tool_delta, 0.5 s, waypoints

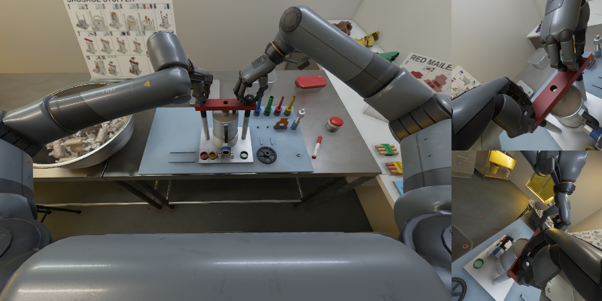R 85 384 449, 0 100 -1, -98 0 -17, 32, tips 17 22 123, 26 70 125, 6 71 125, -13 40 67. L -81 384 448, 0 100 -1, -25 0 -97, 27, tips 17 -25 123, 25 -67 125, 6 -70 124, -14 -43 56. Base. Head 0 58. Camera 652, 0 85 52, 100 0 0

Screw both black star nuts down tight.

R499501500500500503484t500502500i500495500m500495499r500500501 L499499501500500500485t500483495i499507498m500506498r500500500 B500500500
